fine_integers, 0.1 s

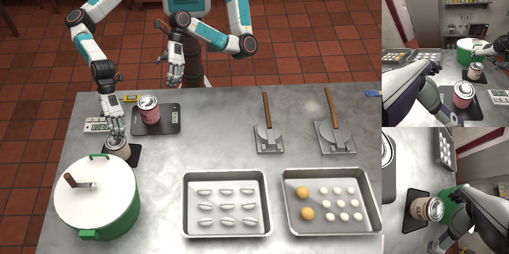R 662 -293 164, 26 -39 -88, 76 65 -7, 93, tips 16 -18 118, 21 112 114, 4 114 118, -12 114 114, -29 114 89. L 461 -98 233, 21 -55 -81, -94 -35 0, 93, tips 15 21 116, 21 -116 112, 4 -117 116, -12 -117 113, -29 -112 90. Camera 1419 70 1200, -58 -4 -81, 0 100 -5
66160,-29274,16363,11076,24673,-3645,9310,1573,-1847,11763,2104,11186,11432,420,11386,11766,-1224,11430,11395,-2881,11364,8910,46140,-9755,23320,22149,-15310,7233,9310,1471,2116,11586,2079,-11558,11177,391,-11669,11572,-1234,-11735,11255,-2860,-11226,9038

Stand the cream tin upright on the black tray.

63158,-31511,18906,12290,24201,-3930,9310,1549,-1902,11752,2109,11177,11437,418,11381,11771,-1230,11423,11401,-2881,11064,9210,46130,-9756,23321,22145,-15332,7203,9310,1501,2136,11574,2075,-11561,11173,394,-11720,11601,-1208,-11669,11231,-2863,-11227,9047
